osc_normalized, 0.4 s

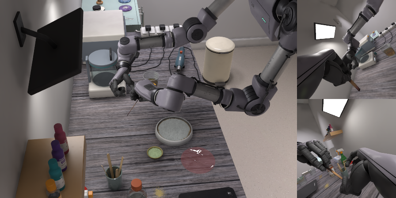R 582 29 232, -37 78 -50, 81 54 22, 15, tips 16 25 108, 23 67 110, 5 43 74, -11 40 66, -27 38 59. L 533 81 266, 36 -40 -84, -36 77 -52, 0, tips 13 -39 124, 20 -47 124, 5 -52 125, -11 -47 122, -28 -49 109. Base. Camera 605 1150 1154, -7 -76 -64, -99 10 -1

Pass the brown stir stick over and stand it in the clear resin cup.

[-0.240, -0.312, 0.093, 0.000, 0.000, 0.000, 0.68, 0.000, 0.000, 0.000, 0.000, 0.000, 0.000, 0.000, 0.000, 0.000, 0.000, 0.000, 0.000, 0.000, 0.000, 0.000, -0.184, 0.183, -0.018, 0.111, 0.362, -0.053, 1.00, 0.000, 0.000, 0.000, 0.000, 0.000, 0.000, 0.000, 0.000, 0.000, 0.000, 0.000, 0.000, 0.000, 0.000, 0.000, 0.000, 0.000, 0.000]
